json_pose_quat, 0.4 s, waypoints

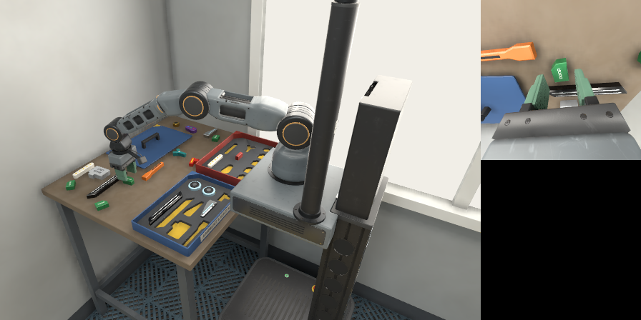R 652 176 866, 0 0 -100, -16 99 0, 46. Base. Camera -226 857 1606, 41 -73 -55, -87 -50 1
{"arm": {"position": [0.652, 0.176, 0.866], "rotation": [0.000, -0.080, 0.997, 0.000], "gripper": 0.046}, "base": [0.000, 0.000, 0.000]}

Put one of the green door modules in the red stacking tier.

{"arm": {"position": [0.651, 0.176, 0.844], "rotation": [0.000, -0.086, 0.996, 0.001], "gripper": 0.006}, "base": [0.000, 0.000, -0.001]}
